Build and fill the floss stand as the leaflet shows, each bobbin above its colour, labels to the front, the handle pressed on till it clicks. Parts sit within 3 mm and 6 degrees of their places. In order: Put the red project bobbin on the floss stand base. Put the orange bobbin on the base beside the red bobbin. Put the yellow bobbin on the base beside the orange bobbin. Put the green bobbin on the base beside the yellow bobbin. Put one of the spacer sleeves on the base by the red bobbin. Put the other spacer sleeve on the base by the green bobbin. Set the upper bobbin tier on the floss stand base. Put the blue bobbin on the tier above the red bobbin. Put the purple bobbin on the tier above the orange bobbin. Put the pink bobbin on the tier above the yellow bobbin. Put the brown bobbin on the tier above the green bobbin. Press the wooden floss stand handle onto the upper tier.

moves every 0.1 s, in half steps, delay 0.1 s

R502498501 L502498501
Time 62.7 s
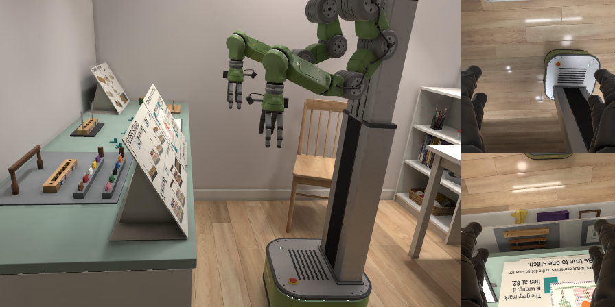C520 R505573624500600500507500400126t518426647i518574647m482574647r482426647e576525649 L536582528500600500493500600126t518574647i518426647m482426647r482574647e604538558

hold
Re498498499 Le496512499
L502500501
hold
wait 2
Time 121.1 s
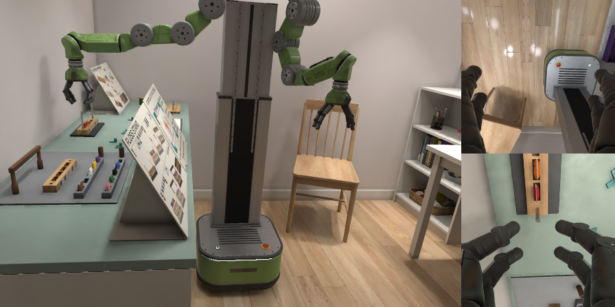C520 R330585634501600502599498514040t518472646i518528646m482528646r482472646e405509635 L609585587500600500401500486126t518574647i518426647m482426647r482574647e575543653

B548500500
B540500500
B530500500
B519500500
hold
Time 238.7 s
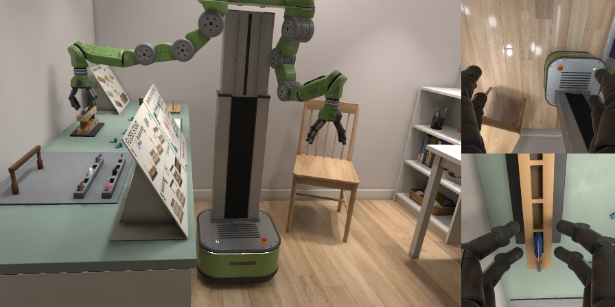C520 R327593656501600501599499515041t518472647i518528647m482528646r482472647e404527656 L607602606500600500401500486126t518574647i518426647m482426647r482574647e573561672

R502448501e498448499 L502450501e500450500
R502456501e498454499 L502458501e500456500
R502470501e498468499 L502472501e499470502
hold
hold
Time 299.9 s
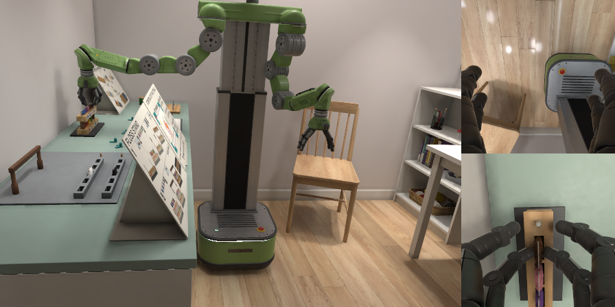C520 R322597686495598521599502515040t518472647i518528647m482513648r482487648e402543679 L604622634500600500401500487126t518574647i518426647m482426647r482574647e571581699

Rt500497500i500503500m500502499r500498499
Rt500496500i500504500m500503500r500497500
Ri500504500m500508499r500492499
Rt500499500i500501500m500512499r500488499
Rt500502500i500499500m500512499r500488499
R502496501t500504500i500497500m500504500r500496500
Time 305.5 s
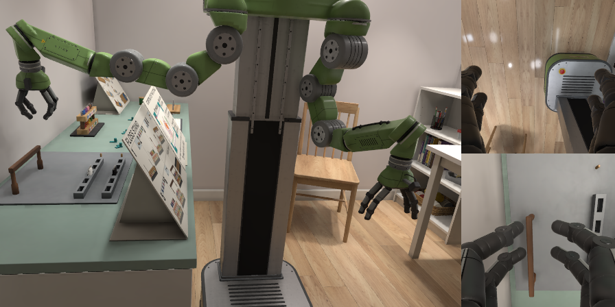C520 R342574532495598521599502516032t518476647i518524646m482524647r482477647e421530526 L625622481500600500401500486126t518574647i518426647m482426647r482574647e591581547

hold
hold
R504510497
R503522495498500499500
R500534487496500500500
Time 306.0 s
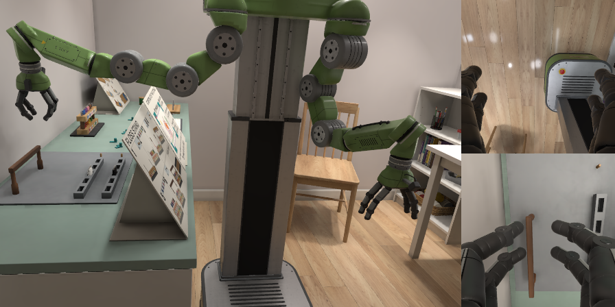C520 R343577531495598520599501516032t518476647i518524646m482524647r482477647e421532526 L625622481500600500401500486126t518574647i518426647m482426647r482574647e591581547

R497538474492500498500
R497546456488500497500
R496544445486500498500
R497542441483500498500
R496534443483502498500
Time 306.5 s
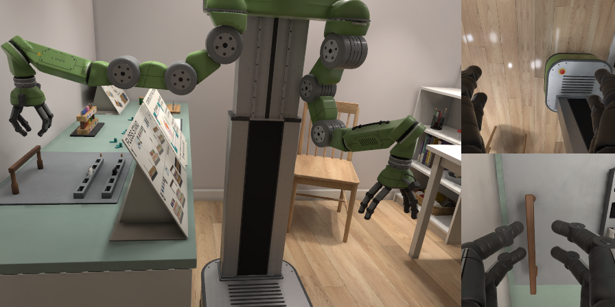C520 R341589519498600510599500516032t518476647i518524646m482524647r482476647e419536523 L625622481500600500401500486126t518574647i518426647m482426647r482574647e591581547

R497528452486502498500
R499524462487500498500
R499520475491500500500
R501516485496500500500
R501508494497500501500
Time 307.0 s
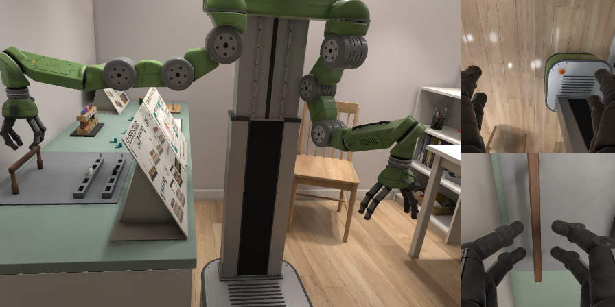C520 R340596510500600501599500515032t518476647i518524646m482524647r482476647e417536521 L625622481500600500401500486126t518574647i518426647m482426647r482574647e591581547

hold
hold
hold
hold
R502510501
R501524503
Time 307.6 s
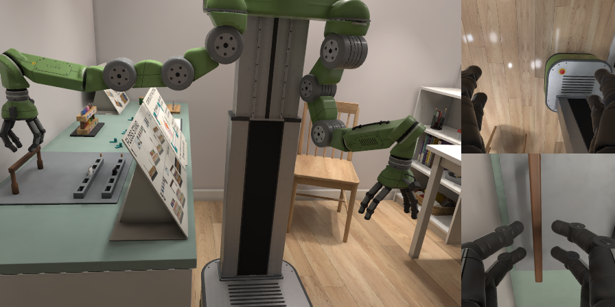C520 R340596509500600500599500515032t518476647i518524646m482524647r482476647e417537521 L625622481500600500401500486126t518574647i518426647m482426647r482574647e591581547

R501530503500498500500
R501526503
R502522501
R502516501
R504508502
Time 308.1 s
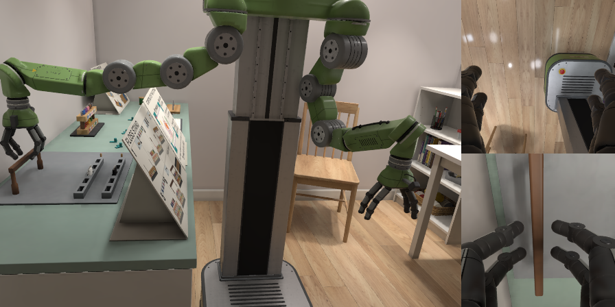C520 R340604509500600500599500516032t518476647i518524646m482524647r482476647e416538521 L625622481500600500401500486126t518574647i518426647m482426647r482574647e591581547

hold
hold
hold
R502498501t500505500i500495500m500494500r500506500
Rt500511500i500489500m500488500r500512500
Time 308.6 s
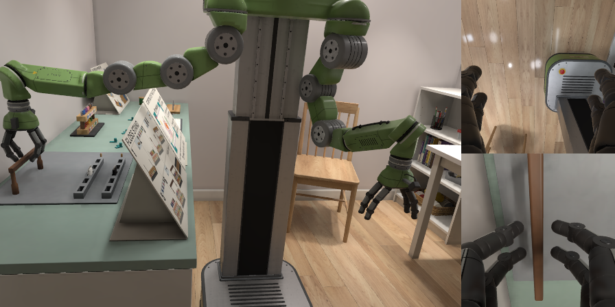C520 R340605509500600500599500516030t518477647i518523646m482523647r482477647e417539521 L625622481500600500401500486126t518574647i518426647m482426647r482574647e591581547

Rt500511500i500489500
Rt500508497i500488496m500488495r500512495
Rt500501500i500499500m500498500r500502500
Rt500506498i500492497m500491497r500509497
Rt500515494i500481492m500479491r500522491
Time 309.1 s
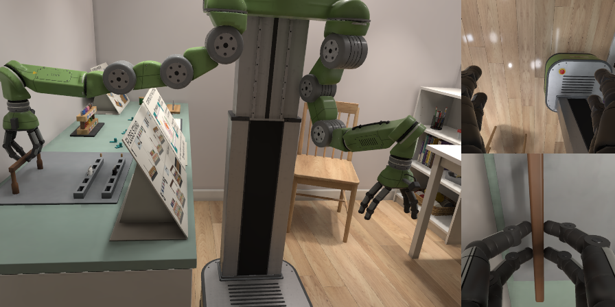C520 R340605509500600500599500516012t518486646i518514646m482514647r482486647e416539521 L625622481500600500401500486126t518574647i518426647m482426647r482574647e591581547

Rt500525486i500466480m500464478r500536478
Rt500526485i500463477m500462475r500538475
Rt500523488i500467481m500465479r500534479
Rt500521489i500469482m500468481r500532481
Rt500520490i500470484m500469483r500530483
Rt500519490i500471484m500470483
Rt500519491i500472485m500471484r500529484
Rr500528484
Rt500518491i500473486r500528485
Rm500472485
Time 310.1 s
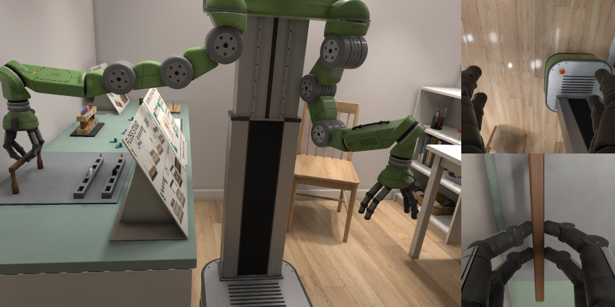C520 R340605509500600500599500516008t518488646i518512645m482512646r482488646e416539521 L625622481500600500401500486126t518574647i518426647m482426647r482574647e591581547

R504492502i500474487m500473486r500527486
R504484502t500517492i500475487r500526486
R502474501
R502462501m500474486
R504456502i500475488r500526487
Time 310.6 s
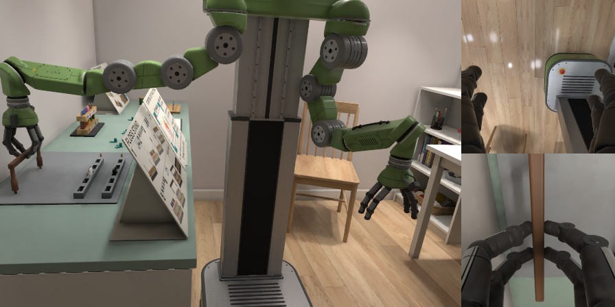C520 R340600509500600500599500516008t518488646i518512646m482512646r482488646e417537521 L625622481500600500401500486126t518574647i518426647m482426647r482574647e591581547

R504456502
R504468502
R502482501
hold
Rt500516492i500476488m500475487r500525487
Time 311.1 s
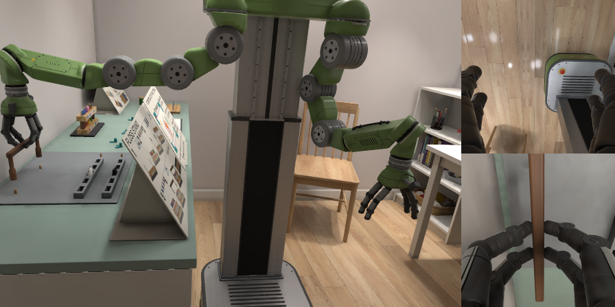C520 R340593509500600500599500516008t518488646i518512646m482512646r482488646e416535521 L625622481500600500401500486126t518574647i518426647m482426647r482574647e591581547

hold
R505490504
R508476511
R512460521
R514448531
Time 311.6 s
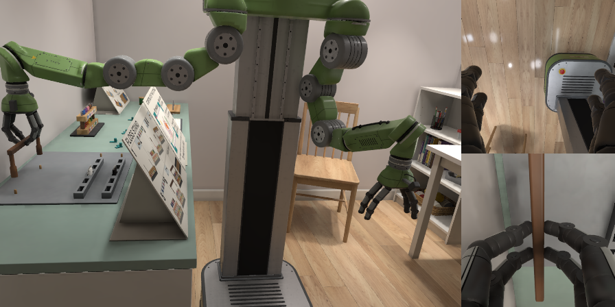C520 R341589511500600500599500516008t518488646i518512646m482512646r482488646e417535522 L625622481500600500401500486126t518574647i518426647m482426647r482574647e591581547

R518440542
R522432551
R523430553
R522432551
R520442547
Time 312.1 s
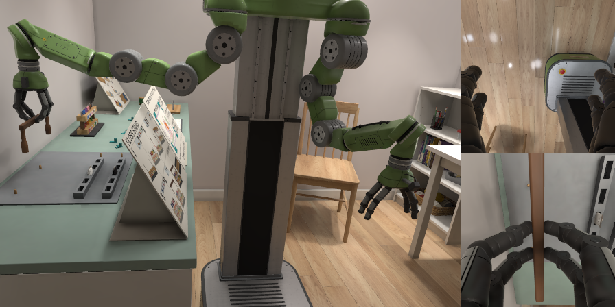C520 R346572524499600500599501516008t518488646i518512646m482512646r482488646e421529528 L625622481500600500401500486126t518574647i518426647m482426647r482574647e591581547

R519454540
R516466532
R513480524
R507490517
hold
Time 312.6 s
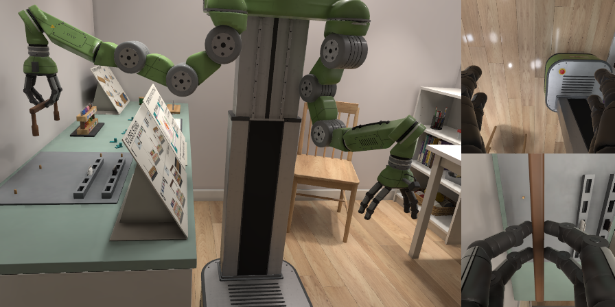C520 R349565532500600500599500516008t518488646i518512646m482512646r482488646e423524532 L625622481500600500401500486126t518574647i518426647m482426647r482574647e591581547

R504496502
hold
hold
B498500500
B494500500
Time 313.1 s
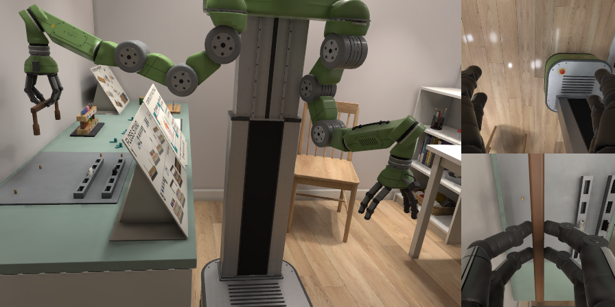C520 R349564532500600500599500516008t518488646i518512646m482512646r482488646e423523532 L625622481500600500401500486126t518574647i518426647m482426647r482574647e591581547

B487500500
B480500500
B473500500
B467500500
B461501499
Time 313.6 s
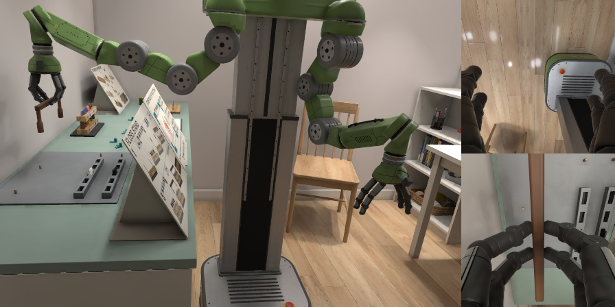C520 R347564543500600500599500516008t518488646i518512646m482512646r482488646e421523544 L623622493500600500401500486126t518574647i518426647m482426647r482574647e589581559

B455501499
B450500500
B445500500
B442500499
B438501499
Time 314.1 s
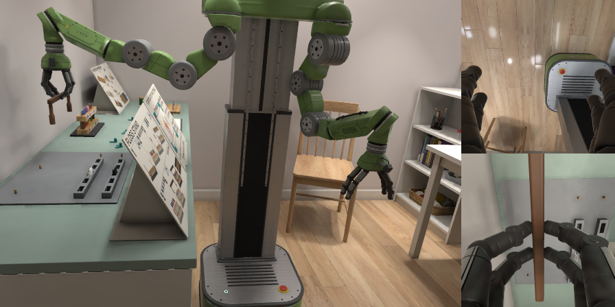C520 R344565571500600500599500515008t518488646i518512646m482512646r482488646e418523571 L620622520500600500401500487126t518574647i518426647m482426647r482574647e586581586

B436501500
B433500500
B431500499
B431501499
B432501499
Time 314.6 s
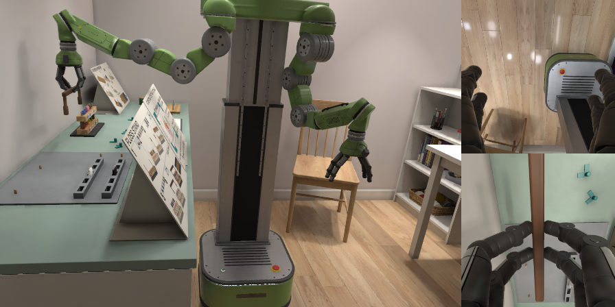C520 R340564603500600500599500515008t518488646i518512646m482512646r482488646e414523600 L616622552500600500401500487126t518574647i518426647m482426647r482574647e582581614

B431500499
R503498499 B433500500
B435500500
B438501499
B442501499
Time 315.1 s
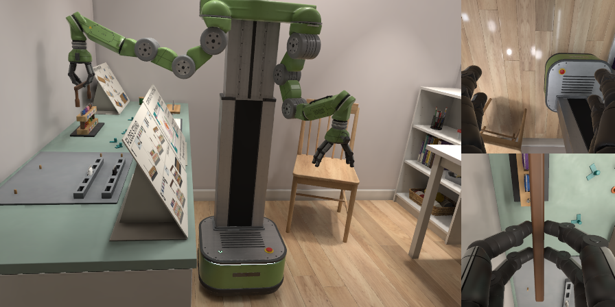C520 R335565643500600500599500515008t518488646i518512646m482512646r482488646e409523643 L610621591500600500401500487126t518574647i518426647m482426647r482574647e577581656

B445501500
B449500500
B455500500
B461500499
B467500499
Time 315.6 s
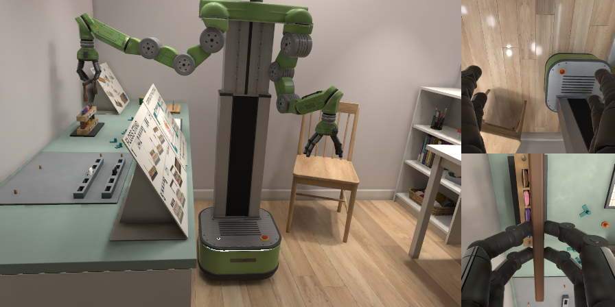C520 R332565670500600500599500515008t518488646i518512646m482512646r482488646e406523669 L607621617500600499401500487126t518574647i518426647m482426647r482574647e574581682

B473500500
B480500500
B487500500
B494500500
hold
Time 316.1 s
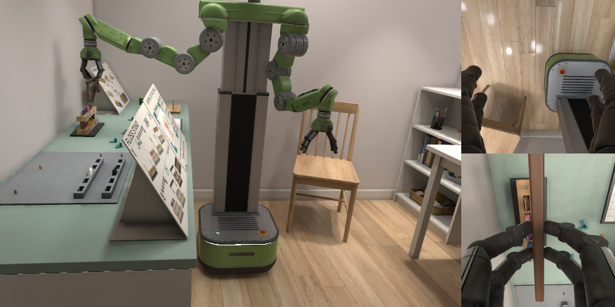C520 R331565679500600500599500515008t518488646i518512646m482512646r482488646e405523678 L606621626500600500401500487126t518574647i518426647m482426647r482574647e573581692

hold
hold
hold
hold
hold
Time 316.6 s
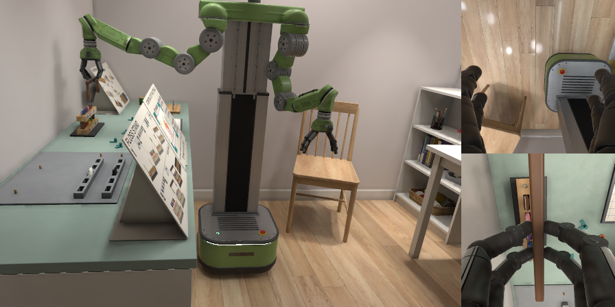C520 R331565678500600500599500515008t518488646i518512646m482512646r482488646e405523678 L606622626500600500401500487126t518574647i518426647m482426647r482574647e573581692

hold
hold
R504508506
R506516516500498500500
R506524520
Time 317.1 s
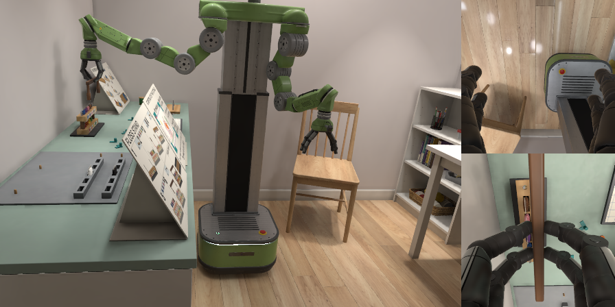C520 R331567680500600500599500515008t518488646i518512646m482512646r482488646e405525679 L606622626500600500401500487126t518574647i518426647m482426647r482574647e573581692

R506526520500498500500
R506526516
R505518509
R503508504
hold
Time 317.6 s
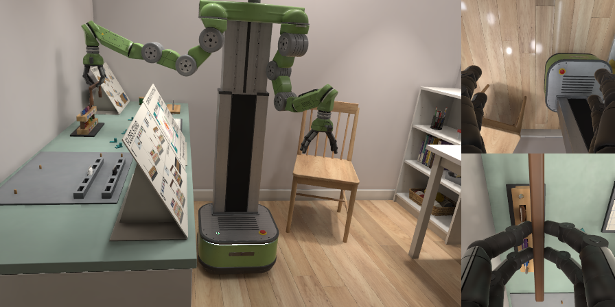C520 R332572683500600500599500516008t518488646i518512646m482512646r482488646e406529680 L606622626500600500401500487126t518574647i518426647m482426647r482574647e573581692

hold
R498498486
R492500470
R486502456
R483504448
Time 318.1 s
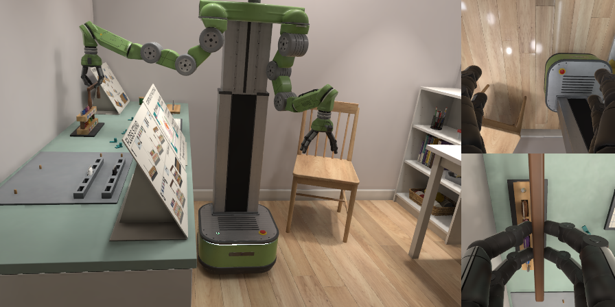C520 R329573678500600500599500516008t518488646i518512646m482512646r482488646e404529678 L606622626500600500401500487126t518574647i518426647m482426647r482574647e573581692

R483504448
R487504456
R492504470
R495506482
R500504491499502502500
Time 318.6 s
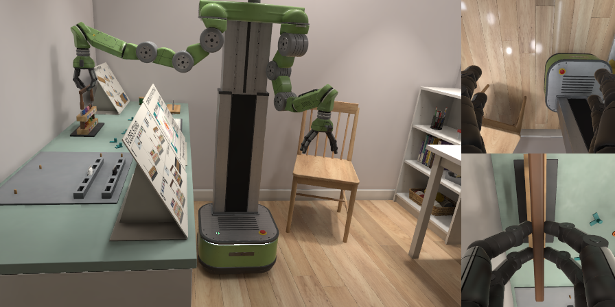C520 R326575667500600500599500516008t518488646i518512646m482512646r482488646e401528672 L606622626500600500401500487126t518574647i518426647m482426647r482574647e573581692

R503504499
R502506501
R501508503
R501508503
R504508502
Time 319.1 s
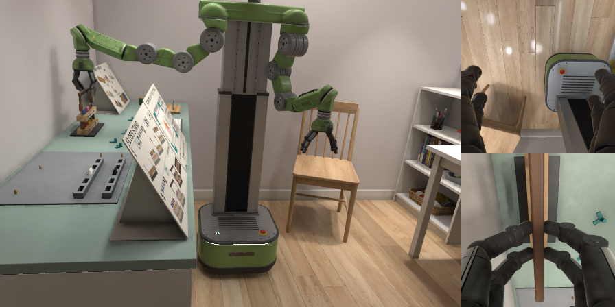C520 R326577667500600500599500515008t518488646i518512646m482512646r482488646e401530672 L606622626500600500401500487126t518574647i518426647m482426647r482574647e573581692

hold
hold
hold
R502506501t500524487i500465478m500465478r500536478
R502512501t500530482i500458470m500458470r500542469
R502512501t500530481i500458469m500457469r500543468
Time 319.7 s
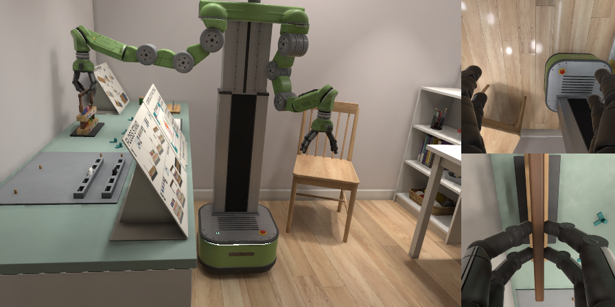C520 R326579667500600500599500515008t518489646i518512646m482512646r482489646e401532672 L606622626500600500401500487126t518574647i518426647m482426647r482574647e573581692

R502510501
R504510502
R504510502
R502510501
R504514502
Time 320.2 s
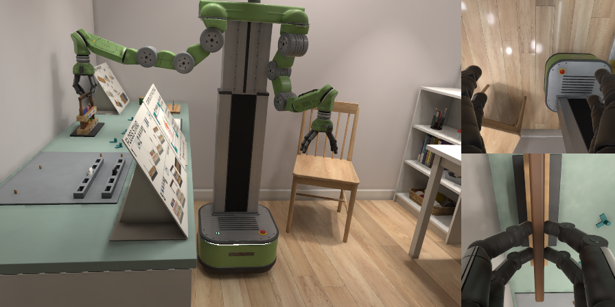C520 R326582667500600500599500515007t518489645i518512645m482512646r482489646e401534672 L606622626500600500401500487126t518574647i518426647m482426647r482574647e573581692

R504518502
R502524501
R502526501
R504530500
R502532501
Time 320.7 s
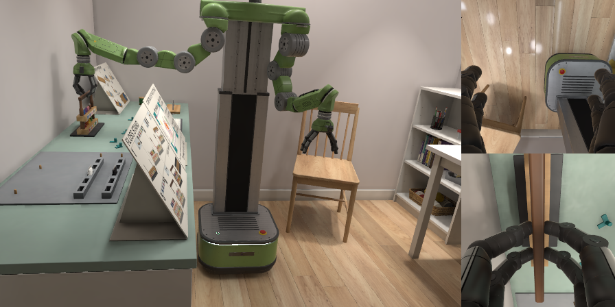C520 R326582667498600500599501516007t518489645i518512645m482512645r482489645e401534672 L607622626500600500401500487126t518574647i518426647m482426647r482574647e573581692

R502534501
hold
R504530500
R503524499
R503516499
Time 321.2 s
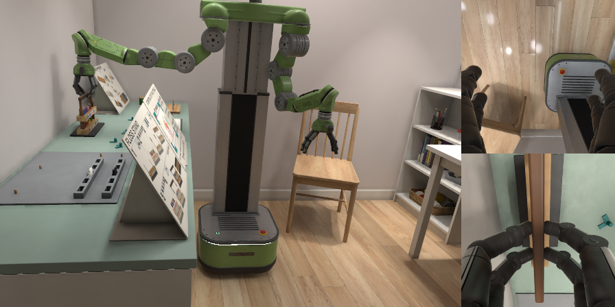C520 R326582667498600500599502515007t518489645i518512645m482512645r482489645e401534672 L607622626500600500401500487126t518574647i518426647m482426647r482574647e573581692

R504508500
R504502500
R504494500
R504488500
hold
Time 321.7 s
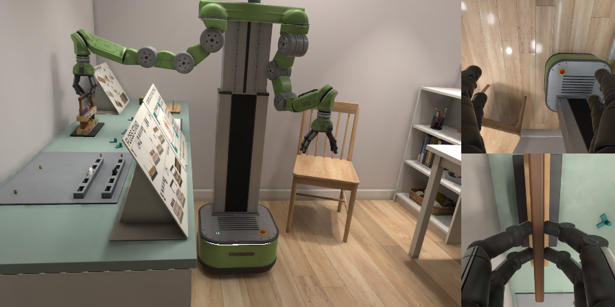C520 R325582667500600500599500515007t518489645i518512645m482512645r482489645e401534672 L606622626500600500401500487126t518574647i518426647m482426647r482574647e573581692

hold
R504492500t500523487i500467480m500465479r500534479
R504496500t500508497i500487495m500487495r500513495
R504498500t500499500i500500501m500500501r500500501
Rt500499500i500501500m500501500r500499500
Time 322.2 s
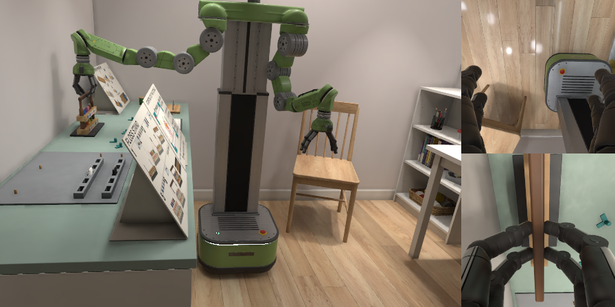C520 R326582667500600500599500515009t518488646i518512646m482512646r482488646e402534672 L606622626500600500401500487126t518574647i518426647m482426647r482574647e573581692

Rt500499499i500502499m500502499r500499499
Rt500499499i500502499m500502499r500499499
R502500501t500495499i500506499m500506499r500494499
Rt500491501i500508501m500508501r500491500
R504496502t500495501i500504501m500504501r500495500
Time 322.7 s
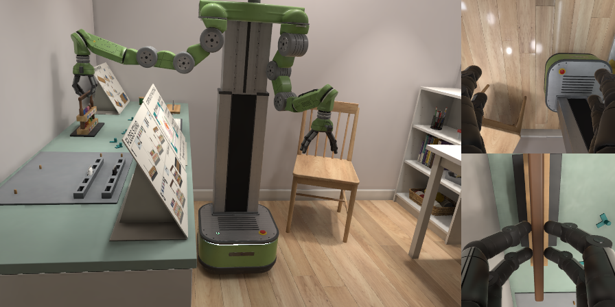C520 R326582667500600500599500515018t518483645i518517645m482517646r482483646e401534672 L606622626500600500401500487126t518574647i518426647m482426647r482574647e573581692

R504486502t500493501i500507501m500507501r500493501
R504474502t500490500i500511500m500511500r500490500
R519464502t500485500i500516500m500516500r500485500
R538462504t500482500i500518500m500518500r500482500
R562466505i500514500m500514500r500486500
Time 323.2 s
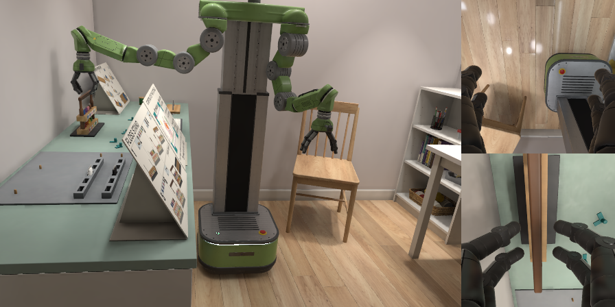C520 R328576667499600500599500515048t518467646i518531646m482531647r482469646e404532673 L606622626500600500401500487126t518574647i518426647m482426647r482574647e573581692

R581468507m500509500
R585474507
R581480507
R570490506
R559498506
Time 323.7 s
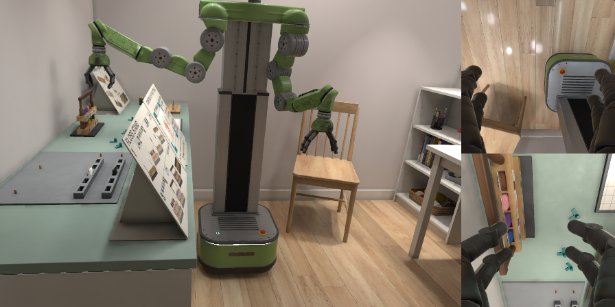C520 R346570668498600500599502515069t518457646i518542646m482542647r482458646e419534674 L606622626500600500401500487126t518574647i518426647m482426647r482574647e573581692

R542504504
R528508502
R514508502
hold
hold
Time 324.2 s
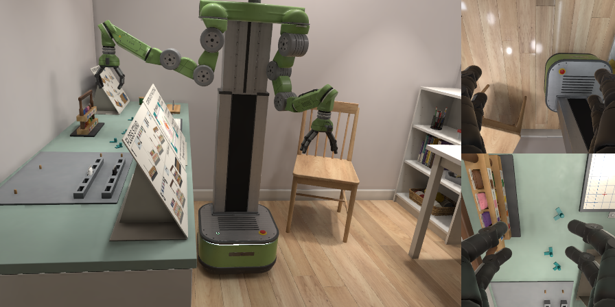C520 R356571669499600500599501515070t518457646i518543646m482543647r482457646e428535674 L606622626500600500401500487126t518574647i518426647m482426647r482574647e573581692

hold
hold
hold
hold
hold
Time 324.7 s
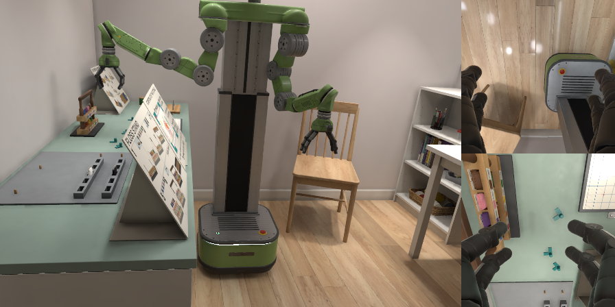C520 R356571669500600500599500515070t518457646i518543646m482543647r482457646e428535674 L606622626500600500401500487126t518574647i518426647m482426647r482574647e573581692

hold
hold
hold
hold
hold
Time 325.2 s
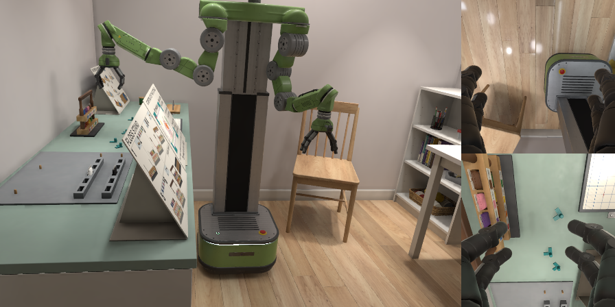C520 R356571669500600500599500515070t518457646i518543646m482543647r482457646e428535674 L606622626500600500401500487126t518574647i518426647m482426647r482574647e573581692

done
